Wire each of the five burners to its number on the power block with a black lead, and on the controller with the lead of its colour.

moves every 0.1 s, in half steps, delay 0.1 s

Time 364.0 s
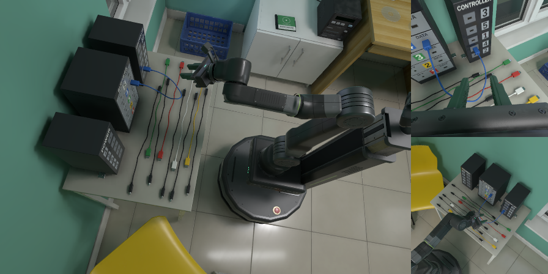C568 R505702390436564544557500582037e630659337

R523572575501532499500
R514574576500532500500
R512574576500532500500
R510574575500530500500
R500572571500530500500
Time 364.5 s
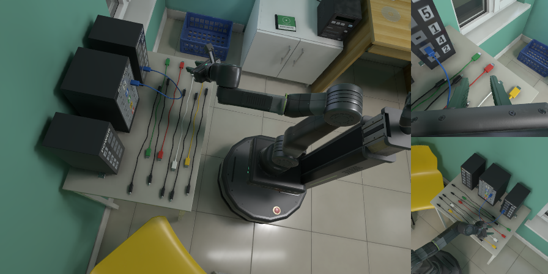C568 R510722411452564560578500562037e617659339

R489566566500532500500
R468554555500532500500
R449540543500530500500
R438528532500528500500
R433518523500524500500
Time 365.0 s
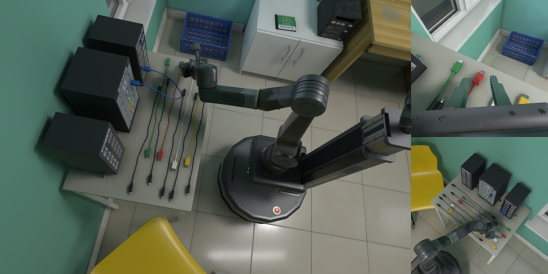C568 R500735425471564571593500537037e593664348

R431514516500522500500
R433512514501520501500
R447508511501516501500
R463504507500510500500
R483500504500506500500
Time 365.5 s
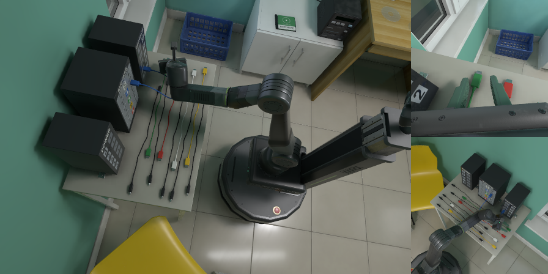C568 R484739429484564575598500521037e573672352

R496500502
hold
hold
hold
hold
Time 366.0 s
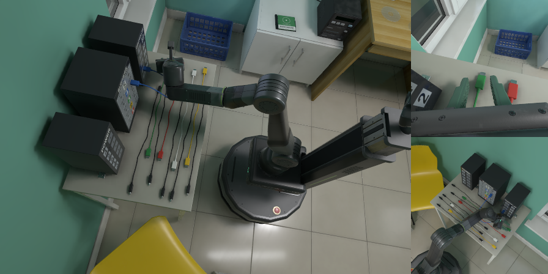C568 R483739429485564575598500520037e572673352

hold
hold
R499508510500498500500
R497520521
R497528519
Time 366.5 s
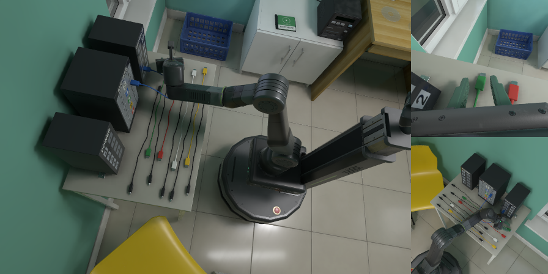C568 R483741432484565575598500521037e571674354

R498528509503498500500
R500520503
R501510501500500500500
hold
hold
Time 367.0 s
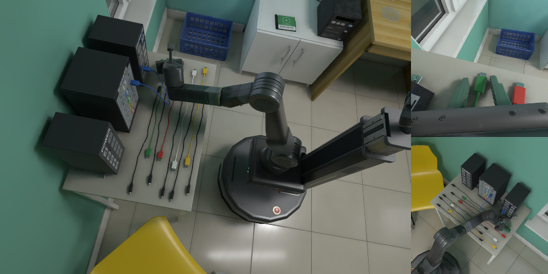C568 R482746433484564575598500522037e569675355

R501500499500500500463
hold
hold
hold
hold
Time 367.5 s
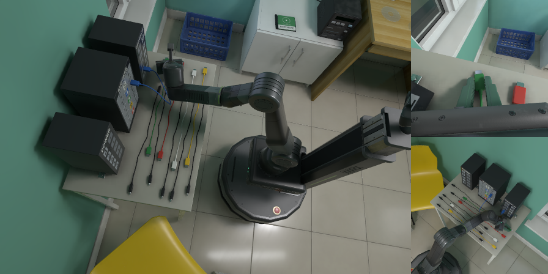C568 R482746433483564575598500522017e569675355

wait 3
R513480498501496501500
R527462495501490501500
R546454485500482500500
R558458475499474499500
R565462465500468500500
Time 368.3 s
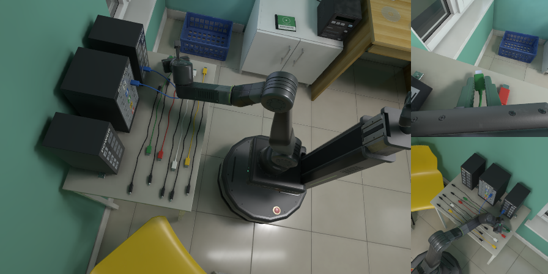C568 R491738430474564572594500534017e583667351

R563464461500464500500
R552452458500462500500
R538434456500462500500
R525416455499462499500
R517406455499462499500
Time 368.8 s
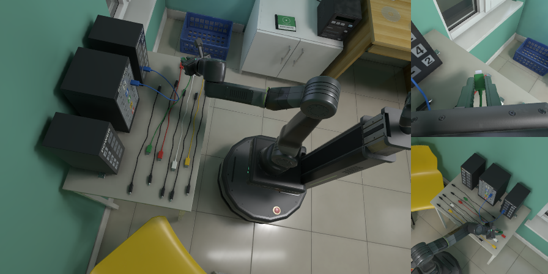C568 R503722419450564558576500565017e610660343

R511404453500462500500
R507406454500462500500
R490418461501462499500
R470432467501462499500
R445454474500462500500
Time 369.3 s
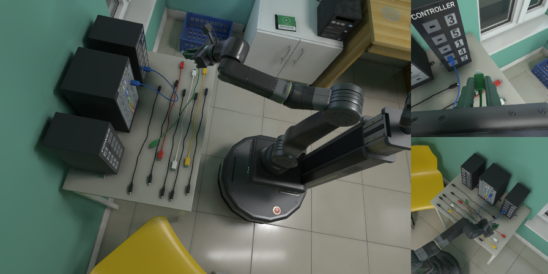C568 R502699408433564538549500587017e620659339

R426472480500462500500
R408488488500464500500
R401496493500468500500
R409502498500476500500
R424502503500484500500
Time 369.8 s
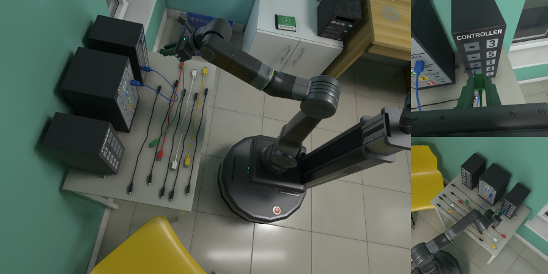C568 R478696405425565516520500598017e601661347

R442502504
R459502503
R479498502
hold
hold
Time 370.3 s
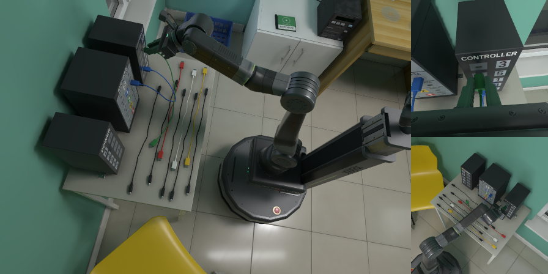C568 R468696406425565513517500599017e592664350

hold
R493498502
R485500502
R480502501500500503500
R482504502500500506500
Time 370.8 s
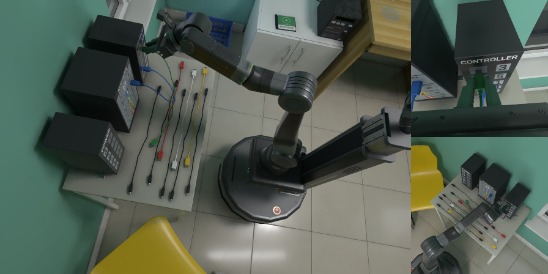C568 R465696406425564513517500598017e589665351

R478504504
R473506503
R475506504
hold
hold
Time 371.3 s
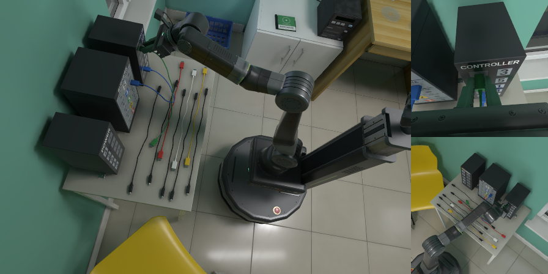C568 R464696406424564513517500599017e587666351

R490502502
R497500500500500500500
R503498500
R507496498500500500500
R508496497
hold
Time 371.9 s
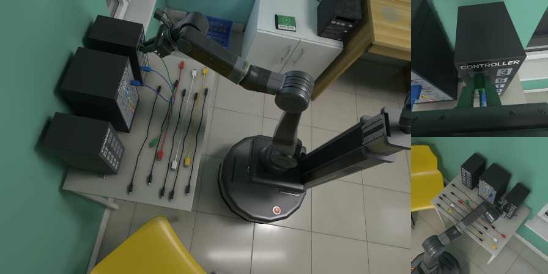C568 R464696406424564513517500599017e588665351

hold
R504498498501500499510
R501498499501500499509
hold
hold
hold
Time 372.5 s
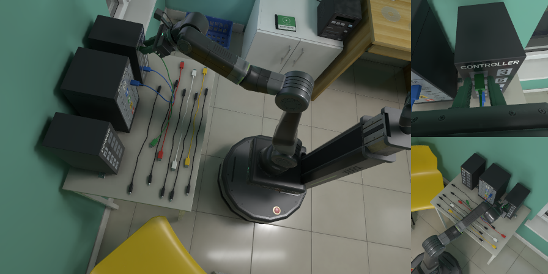C568 R464696406425564513517499599027e588666351

R507496498
R525486496
R548474490500500500504
R567470477499494501500
R581472463499486501500
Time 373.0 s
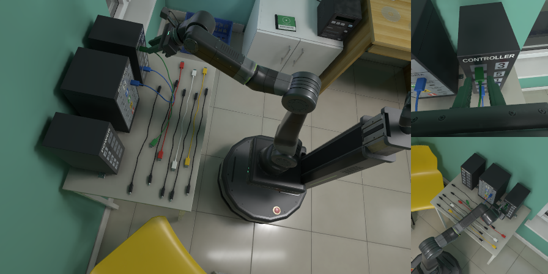C568 R473692404424564512515500599026e596663348

R587482447500478500500
R586494433501472499500
R586500427500468500500
R583506424500466500500
R570520418500464500500
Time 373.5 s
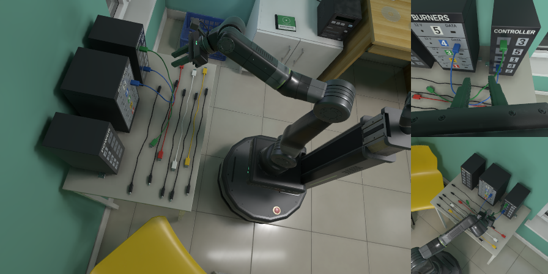C568 R496691387423564492489499599030e619659340

R553536413499462499500
R529554412499462499500
R508568415500464500500
R495576417500464500500
R491578421499466499500
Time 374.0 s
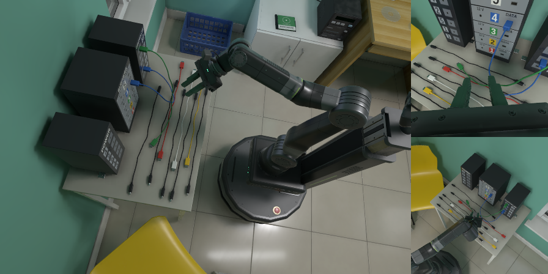C568 R503706363430563467457499590030e625659337

R484576426497468500500
R476574432499468501500
R466566439500470500500
R458562448500472500500
R449554458500472500500
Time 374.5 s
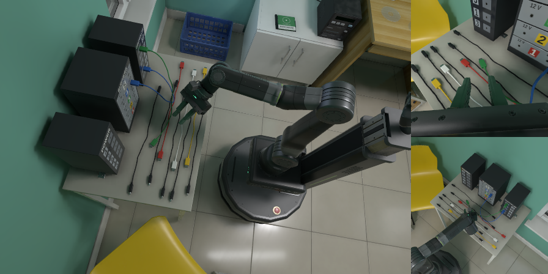C568 R495725346442563448433500574030e611659341

R445550465499474501500
R444546470499476501500
R445540474500478500500
R454532479500482500500
R468524484499488501500
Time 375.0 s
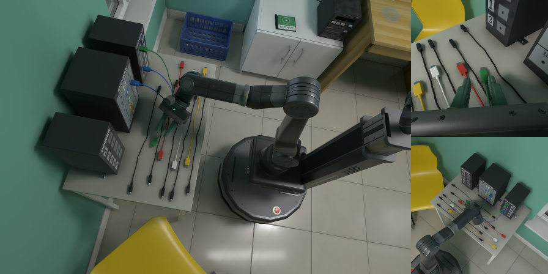C568 R480737338455563436418500557030e589665346

R486510492499494501500
R497502497500498500500
hold
hold
hold
hold
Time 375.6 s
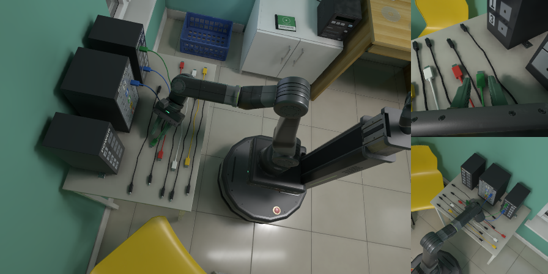C568 R478739337457562435417500555030e585666346

R495508490
R489518482500498500500
R489526482
R495526490
R498518496
R501510499
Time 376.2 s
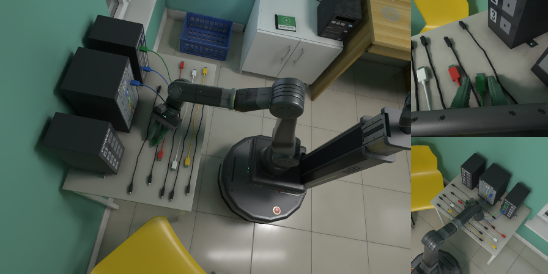C568 R476745334458562434416500554030e581667346

R501504499
hold
R503500500500500500470
R503498500
hold
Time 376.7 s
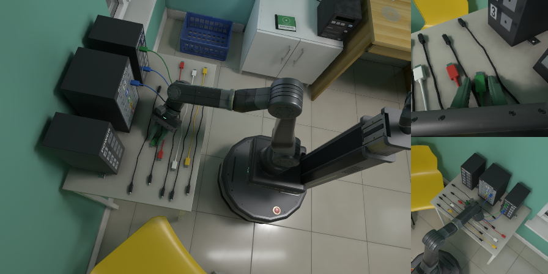C568 R476746333458562434416500554030e581668346

hold
hold
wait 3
R503478508500504500500
R511458515500510500500
R532452516501520501500
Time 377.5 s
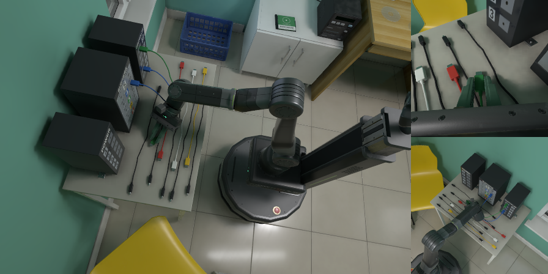C568 R476742335455562436418500557017e584666346

R551456512501530501500
R560456515500536500500
R560454520500536500500
R548450528500534500500
R537446531500530500500
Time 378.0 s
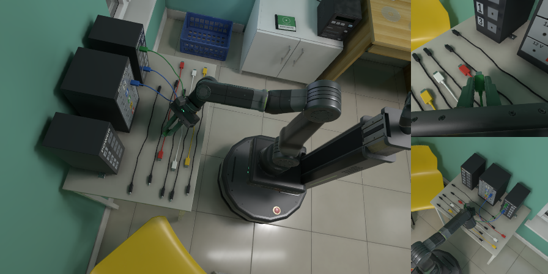C568 R491729340437562453440500580017e611659340

R525452529500524500500
R517458526500520500500
R506456532500524500500
R496452540500530500500
R472460542500534500500
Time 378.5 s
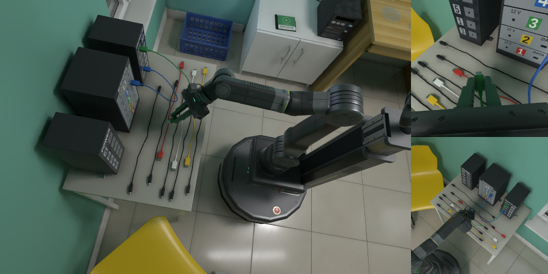C568 R494716350428562469461500592017e622659338

R448472542501538501500
R425488540501538501500
R414496535500538500500
R415500530500538500500
R426500527501538501500
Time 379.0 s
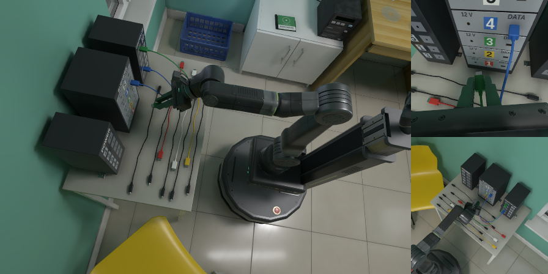C568 R475713360422563496495500600017e609660339

R440500527500534503500
R456500530500526503500
R476498538499516501500
R493498543500506500500
R494498536
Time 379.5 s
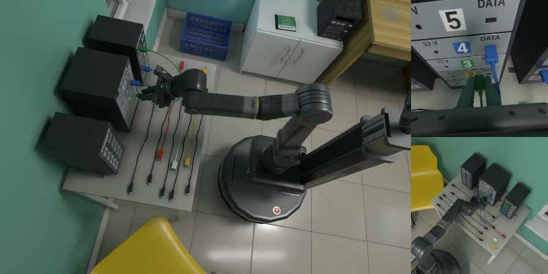C568 R464713369422562512515500599017e598662339

R491500524
R492500514500502500500
hold
hold
hold
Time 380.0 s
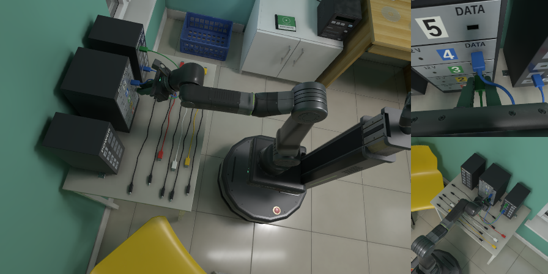C568 R463713372422562512515500599017e596662340

hold
hold
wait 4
R493498502
R485498502
R480502504500498503500
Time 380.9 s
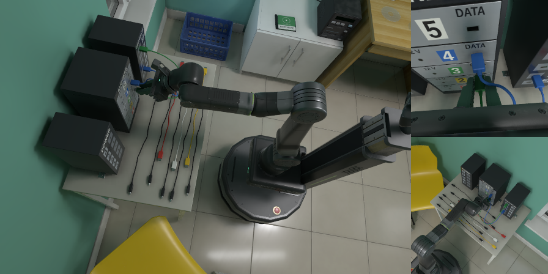C568 R461713373422562512515500599017e594663340

R482504502500498506500
R480504504
R476506502
R479506502
hold
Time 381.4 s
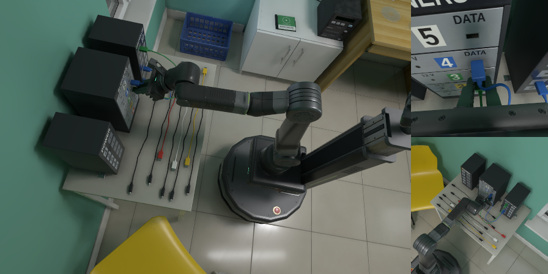C568 R458713373421561511515500599017e592663341

hold
R490502502
R497500500501500499500
R503498500
R507496498
R507496498500500497500
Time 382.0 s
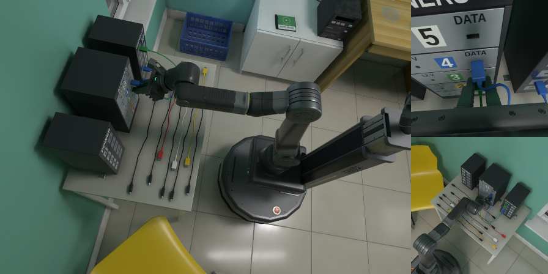C568 R458713373422561512515500599017e593663341

hold
hold
R507496498500500500500
R507496498500500500510
R506498500500500500505
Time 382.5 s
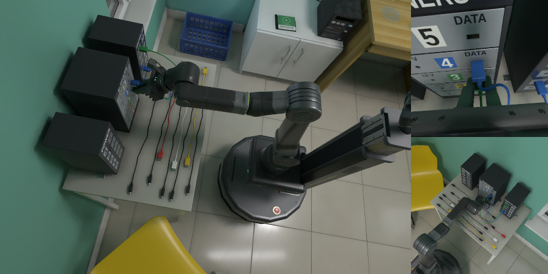C568 R458713373422561512515500599017e593663341

R503498500500500497509
R503498500500500497500
hold
R500498500
R503498500
